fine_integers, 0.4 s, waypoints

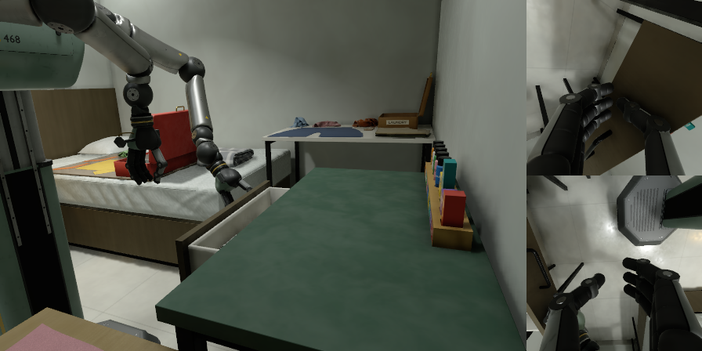R 301 142 890, 0 0 -100, -100 -1 0, 26, tips 0 -23 145, 23 21 147, 0 21 147, -23 21 147. L 519 313 756, 68 -21 -70, 72 33 60, 4, tips 0 12 145, 23 -10 147, 0 -10 146, -23 -10 147. Base. Camera 983 -575 1121, -40 88 -25, 92 40 -5
30140,14221,89008,-22342,22065,-34,2602,0,-2279,14488,2303,2088,14660,0,2093,14654,-2303,2093,14675,51920,31290,75626,14447,18880,3494,414,0,1211,14504,2303,-985,14655,0,-973,14649,-2303,-1021,14674,0,0,0

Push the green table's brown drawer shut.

30131,14222,89005,-22344,22065,-39,2623,0,-2259,14482,2303,2099,14655,0,2104,14649,-2303,2104,14670,56074,31405,75716,14415,18886,3526,848,0,1696,14722,2303,-974,14617,0,-958,14612,-2303,-946,14705,-3,1,5
